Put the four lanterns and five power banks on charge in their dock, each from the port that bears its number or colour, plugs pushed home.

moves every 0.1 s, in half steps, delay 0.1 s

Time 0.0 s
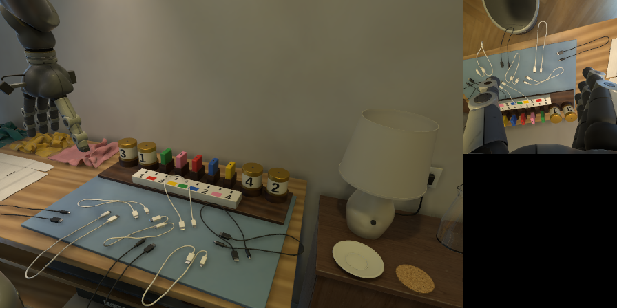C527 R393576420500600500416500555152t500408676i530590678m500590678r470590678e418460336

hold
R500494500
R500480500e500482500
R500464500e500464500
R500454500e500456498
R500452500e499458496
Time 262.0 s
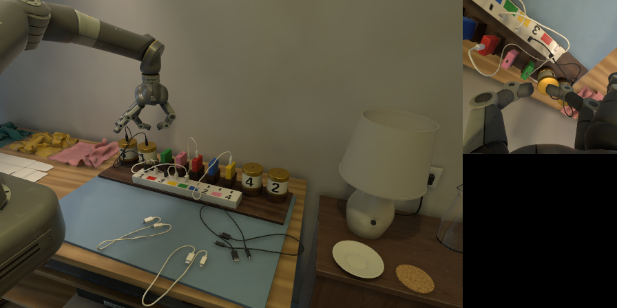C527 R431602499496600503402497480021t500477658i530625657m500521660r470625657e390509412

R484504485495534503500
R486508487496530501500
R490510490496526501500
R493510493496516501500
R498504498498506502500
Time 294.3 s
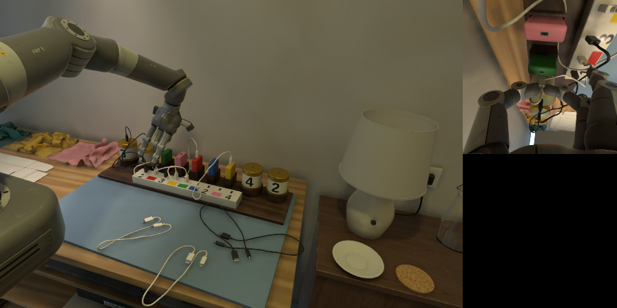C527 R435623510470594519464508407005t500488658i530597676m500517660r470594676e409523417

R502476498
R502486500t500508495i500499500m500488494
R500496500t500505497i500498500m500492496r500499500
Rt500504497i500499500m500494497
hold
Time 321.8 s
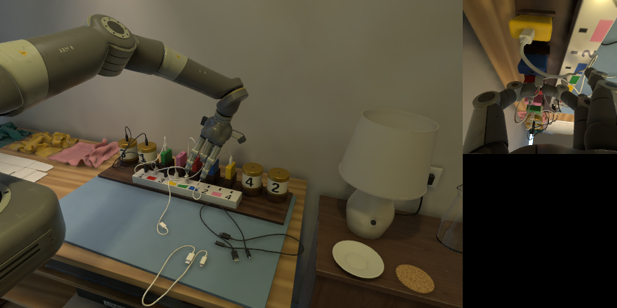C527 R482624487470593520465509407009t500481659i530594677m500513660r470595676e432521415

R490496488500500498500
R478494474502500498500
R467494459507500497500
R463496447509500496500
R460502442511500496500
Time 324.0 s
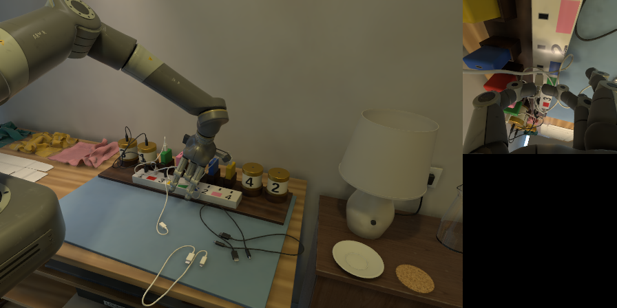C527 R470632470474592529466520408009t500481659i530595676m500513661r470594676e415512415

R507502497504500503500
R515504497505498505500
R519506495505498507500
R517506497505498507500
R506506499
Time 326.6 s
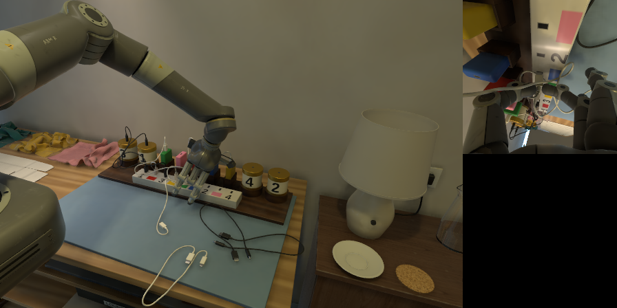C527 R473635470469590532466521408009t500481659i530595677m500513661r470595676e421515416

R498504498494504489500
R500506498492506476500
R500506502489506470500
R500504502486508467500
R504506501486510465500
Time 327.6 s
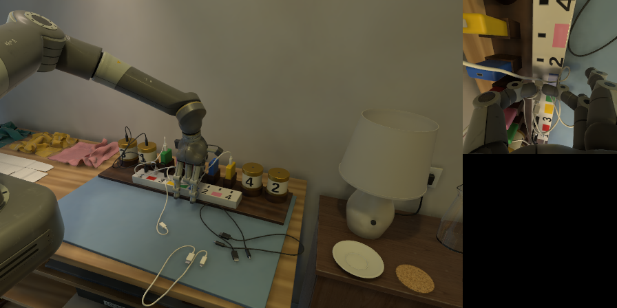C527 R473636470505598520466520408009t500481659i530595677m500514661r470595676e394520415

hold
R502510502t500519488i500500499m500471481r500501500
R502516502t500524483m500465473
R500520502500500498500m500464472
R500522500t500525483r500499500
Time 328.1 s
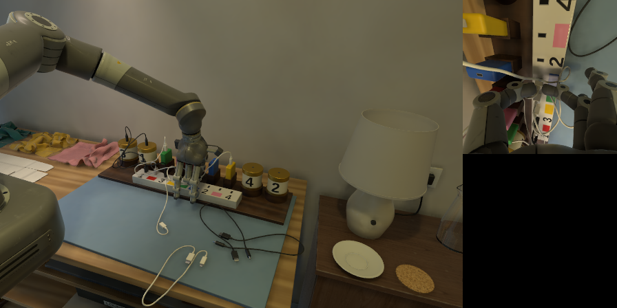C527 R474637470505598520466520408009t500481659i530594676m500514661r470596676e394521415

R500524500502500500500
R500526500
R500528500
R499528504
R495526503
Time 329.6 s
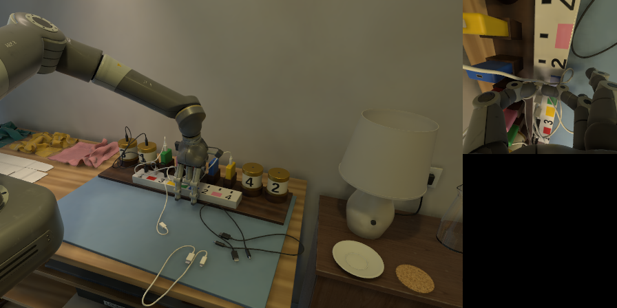C527 R474638470506597522466523409009t500480660i530596675m500513659r470596676e395521415

R502500500498502500500t500496499i500522486m500509501r500521487
R511490496t500496499i500518487m500511502r500518487e498500500
R522480492t500495499m500509502r500512491
R528474489m500503501
R530470489t500499500i500502498
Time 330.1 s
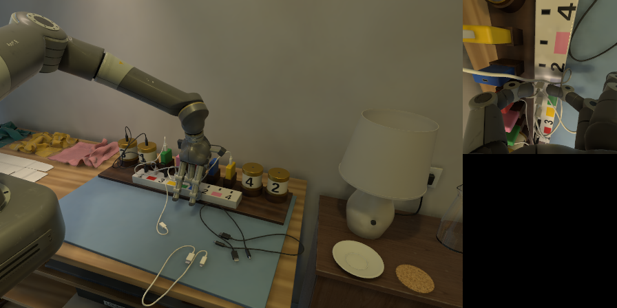C527 R477635469506598521466522409022t500476658i530623658m500522660r470623659e395521416

R519470493
R509472497t500501501
R502484498t500501500
hold
hold
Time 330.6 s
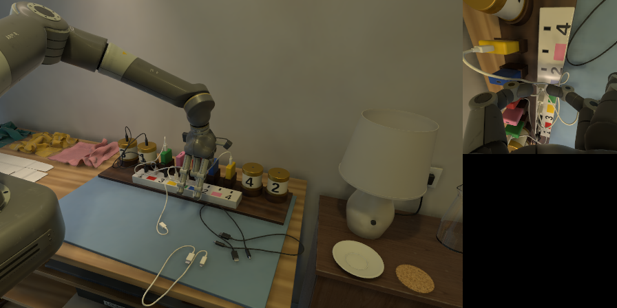C527 R481629468506598521466522409022t500476658i530625657m500522660r470624657e398516415

hold
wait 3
R498482498t500501499i500499501m500498499
R495462493t500504498i500495504m500493497r500497502
R492440486t500502500i500499501m500497499r500499500
R491428482500504502500t500504499i500495504m500494498r500496504e482456487
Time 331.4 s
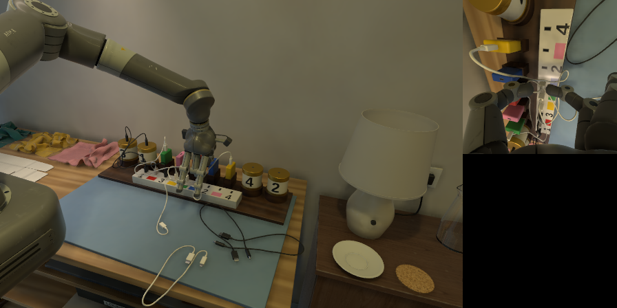C527 R480625467506598521466522409019t500477657i530623658m500520659r470624658e396513414

R489430480503522509500t500499501i500503498m500503502r500503498
R488442476503542515500t500499501
R487454471505550517500
R485464469505550519500
R483474469503550519500
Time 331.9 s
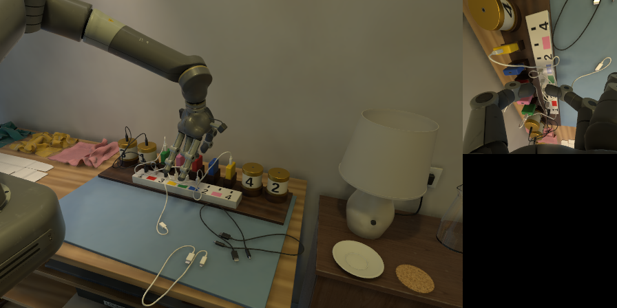C527 R477607461503597523441520422018t500478658i530625657m500520660r470625657e393499409

R483484469503552519500
R481490468502552521500e499472486
R482492466502550521500
R483498469500550520500
R485502469500550520500
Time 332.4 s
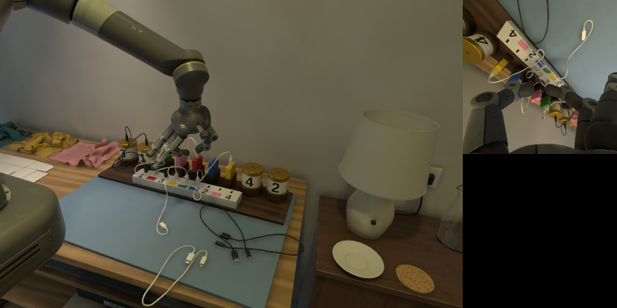C527 R472603452497596527408508462019t500478658i530625657m500520660r470625657e392489405

R485502469500550522500
R485502469500550522500
R485504471498550522500e510482492
R485504473498548522500e509484494
R487504473498548522500e514482490
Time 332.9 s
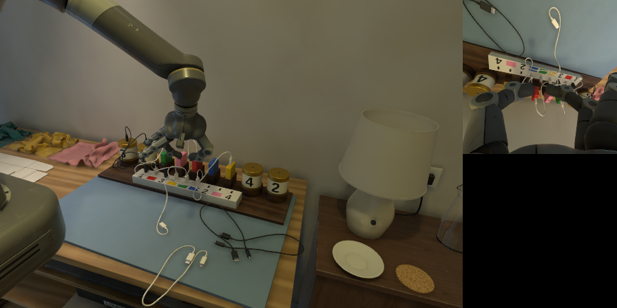C527 R468603444491595530401488511019t500478658i530625657m500520660r470625657e395482401

R487504471498550524500e516480489
R487506471496550524500
R485506471496548524500
R485508473496548524500
R487512473496548524500
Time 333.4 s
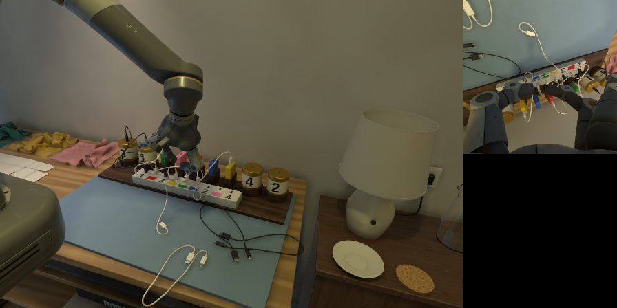C527 R463605436486593533423469555019t500478658i530625657m500520660r470625657e400476398

R488514474493548525500e523492498
R488516476493548525500e522496500
R488520477493548525500e526498501
R488522477493548525500e530500501
R489524480493546525500e534502504
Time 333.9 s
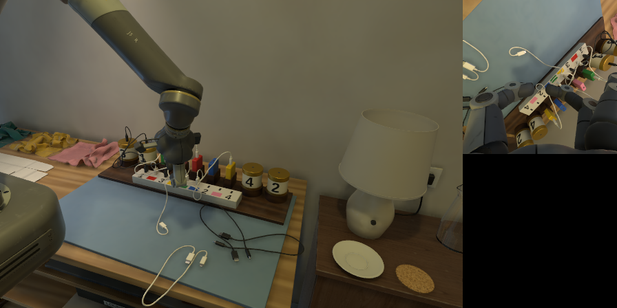C527 R460609429480591536466459585019t500478658i530625657m500520660r470625657e406474397

R491528482491546527500e537508507
R493532484491546527500e539514509
R494534487491546527500
R496538489489546527500
R499540492489546527500
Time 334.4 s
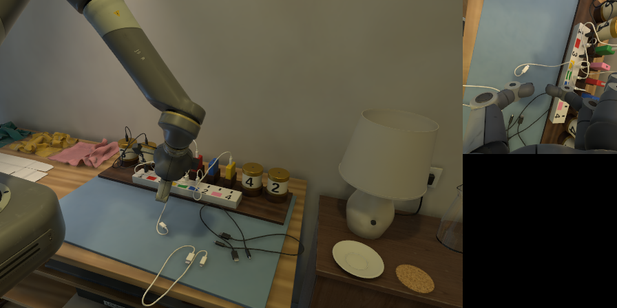C527 R457617424474588539518465592019t500478658i530625657m500520660r470625657e416476399

R499542494489546528500
R499548496489546528500e548536515
R499554496489544527500e548544517
R499560496490540525500e550548517
R499560494493524515500e540550517
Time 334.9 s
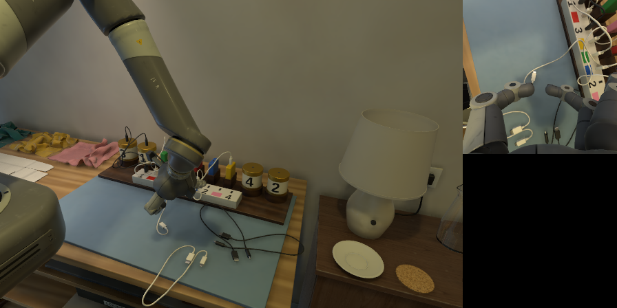C527 R456630423469585542563486576019t500478658i530625657m500520660r470625657e430485403

R499556494e523550518
R497540495500500500500
R498522500
R500508500
hold
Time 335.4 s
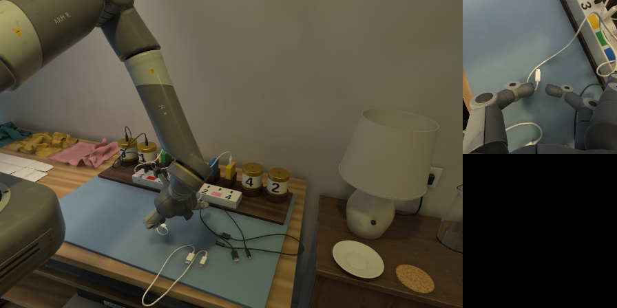C527 R456643422468585542572493569019t500478658i530625657m500520660r470625657e437496407

hold
R498500500
hold
hold
hold
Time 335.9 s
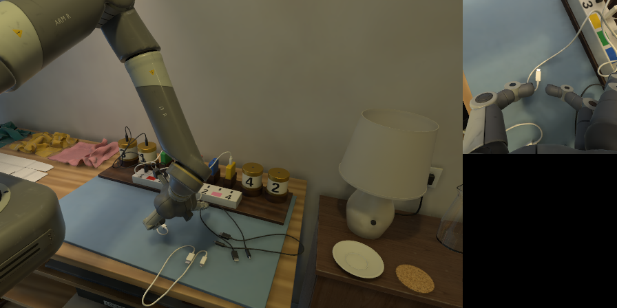C527 R456643422468585542572493569019t500478658i530625657m500520660r470625657e436496407

R497512506
R494526509502500498500
R494532511
R494530511502500498500
R497526508502500498500
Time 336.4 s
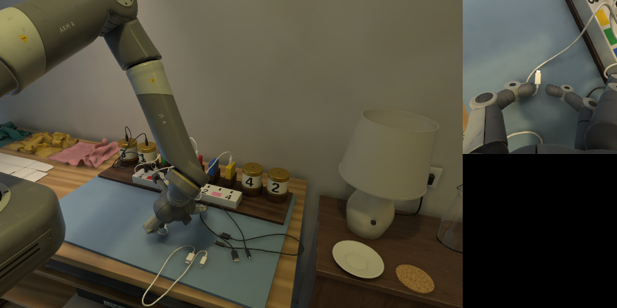C527 R454649424468584543572491569019t500478658i530625657m500520660r470625657e437500408

R498520502e494522509
R500516502e495518507
R500512500
R500506498
hold
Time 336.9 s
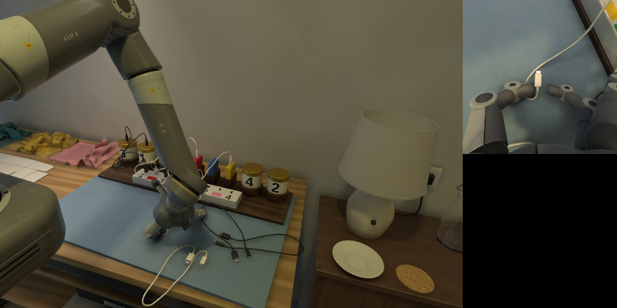C527 R454654425469584544572491569019t500478658i530625657m500520660r470625657e437506410

hold
Rt500505500m500495500
hold
R502502500t500505500m500495500
Rt500504500m500495500
Rm500495500
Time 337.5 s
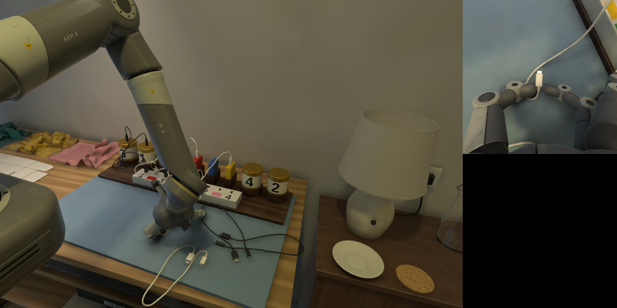C527 R454654424469584544572491569010t500482658i530625657m500515660r470625657e437506410

Rt500504500m500495500
Rt500504500m500495500
Rt500502499m500497498
Rt500504498i500497502m500494497r500497502
Ri500496504r500496504
Ri500494505m500493497r500496504
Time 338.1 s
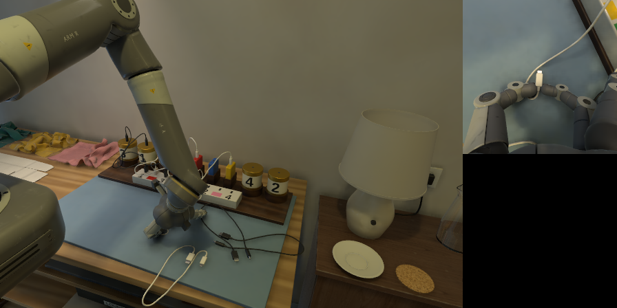C527 R454654424469584544572491569006t500483658i530624658m500512661r470624658e437506410

Ri500492506m500493496r500493506
Rt500505497i500494505m500492496r500495504
Rt500506497i500493505m500491495
Ri500494504r500496503
R498496500
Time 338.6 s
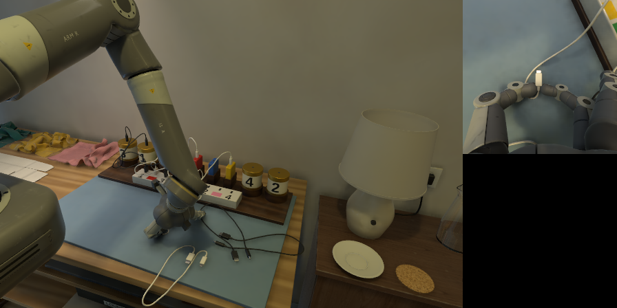C527 R454653425470584544572490569005t500483658i530615665m500511660r470619662e437505410

R498486500t500507496i500495503m500489494r500495504
R496474499t500508496i500494504
R498464500i500493504m500488493r500498501
R500462500t500506497i500492504m500491495r500498501
R500466500t500505497i500493504m500492496r500498501
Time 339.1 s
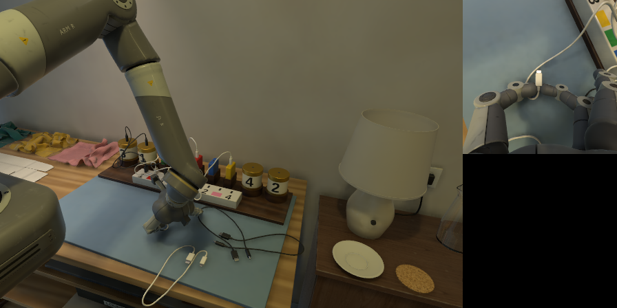C527 R454648425469584544572490569005t500483659i530605671m500512661r470611668e436500408

R500472500i500493504e489478494
R500480502r500503498
R500488500i500496502
hold
hold
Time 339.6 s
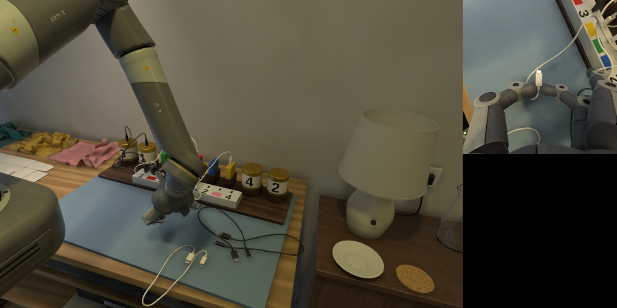C527 R454641425469584544572490569005t500483659i530596676m500511661r470605672e434494407

hold
hold
R501482504503490494500
R503464507506480489500
R501456506506474487500
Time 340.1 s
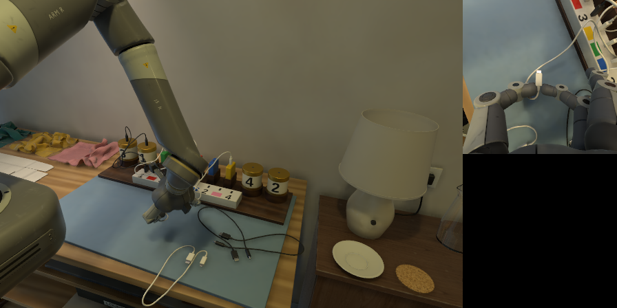C527 R454638425469584544568487573005t500483659i530595676m500511661r470605672e433493406

R501456506506472487500t500506497i500499500m500491495r500502498
R503456509507470485500t500507496m500489494e467472490
R503458509509470485500m500488493e467476492
R501462506509470485500t500509495m500487492
R503464507509470485500m500485491
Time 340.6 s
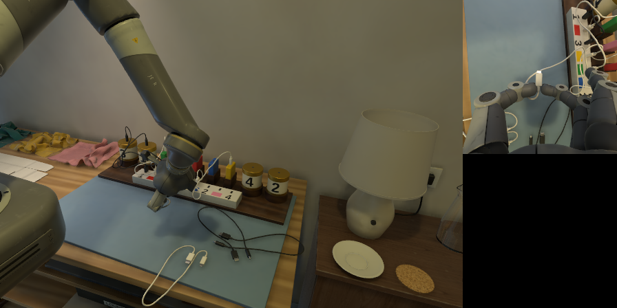C527 R455626427469586542542473587005t500483659i530594676m500511661r470602674e425484403

R505466507509470485500t500510494
R503468509507468485500
R502470511507470485500
R504470511508470487500e477488494
R506472511508470487500
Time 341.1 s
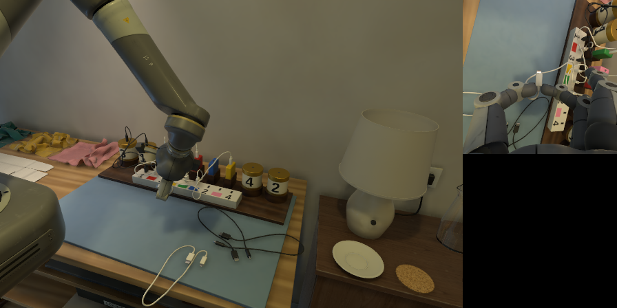C527 R456617429470587539511462592005t500483659i530594676m500511661r470601674e418478400

R505474515508470487500
R505476515508468487500
R505478517508468487500
R507480519509470485500
R509480520509470485500
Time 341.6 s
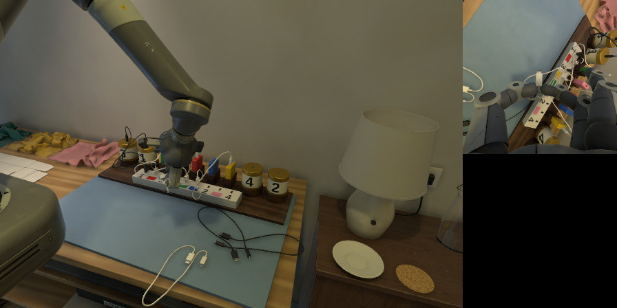C527 R457610434469588537478456587005t500483659i530594676m500511661r470601674e414476399

R506484521506470487500e487504504
R508486522506470487500e489506506
R508488524508470487500e493508507
R508490524508468487500
R510490524508468487500
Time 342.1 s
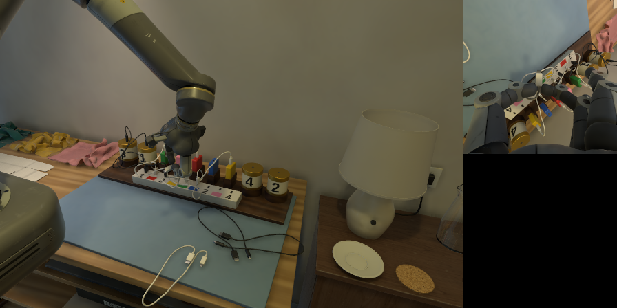C527 R459606440470589534448454572005t500483659i530594676m500511661r470601674e411476400

R510492524508470489500
R510494524508470489500
R510496524508470487500
R510496526508468487500
R508498526508468489500
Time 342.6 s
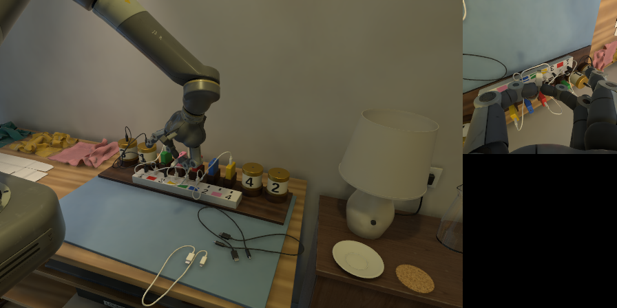C527 R462605447470590532424457548005t500483659i530594676m500511661r470601674e411479401

R510498524508470489500e498518510
R510498524508470489500
R508496526510468490500
R510498526510468488500
R512498524508468487500
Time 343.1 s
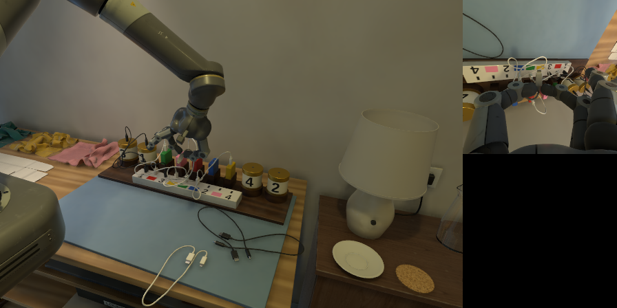C527 R465604454470590530409463518005t500483659i530594676m500511661r470601674e411483404

R510496526508468489500
R510496526508470489500
R510498526508470489500
R510498526508468489500
R510498526508468491500
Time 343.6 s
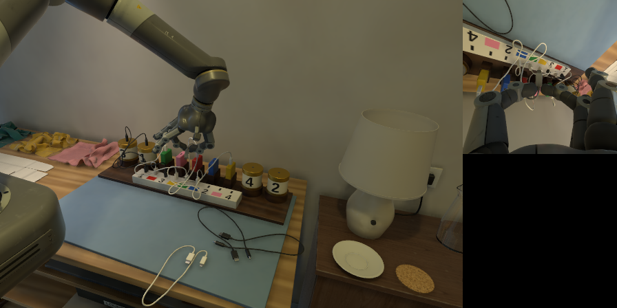C527 R467603461470591528405473486005t500483659i530594676m500511661r470601674e412487406

R510498526508468491500e506520511
R511498528510468490500
R509496530510468490500
R510496526508468491500
R511496528508468491500
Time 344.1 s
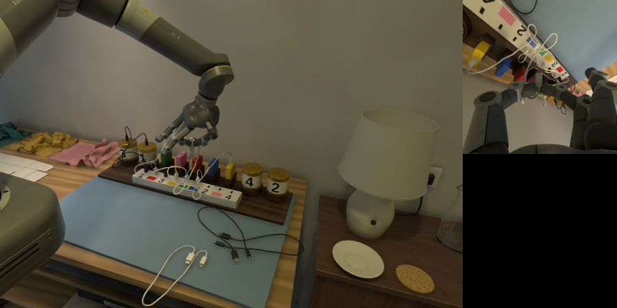C527 R470603469470592525412484455005t500483659i530594676m500511661r470601674e415492408

R513498531508468491500
R511500530508468491500
R512500533510468492500
R512502533510468492500
R512504535508468491500
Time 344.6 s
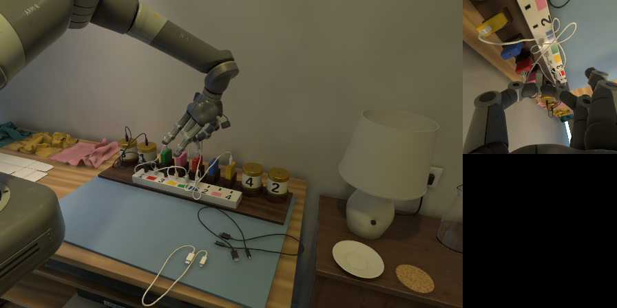C527 R473602477470593523430495429005t500483659i530594676m500511661r470601674e419497410

R514508537508468491500
R514516537510468492500
R514524535510468492500
R512534533509470494500
R511556528507478495500
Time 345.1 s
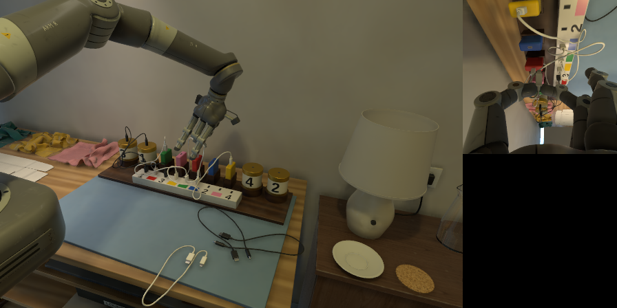C527 R477607487471594520456506410005t500483659i530594676m500511661r470601674e426506413

R508574524505486497500
R505564515
R503542505
R502524498
R502516498t500507496m500489494
